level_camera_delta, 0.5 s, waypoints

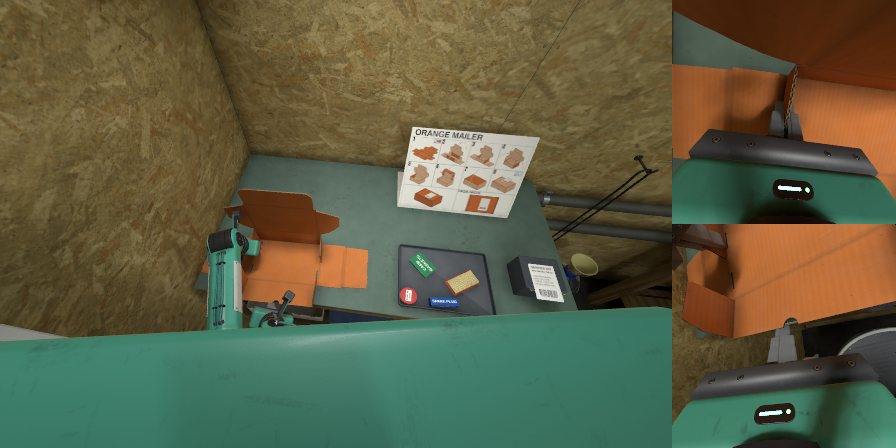R -206 837 224, -27 77 58, 91 40 -11, 0. L -289 825 423, 6 92 39, 99 0 -15, 3. Base. Head -3 58. Camera 852, 0 84 54, 100 0 0

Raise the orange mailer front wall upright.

R498449545473487503500 L500512497498500500498 B500500500 E500500
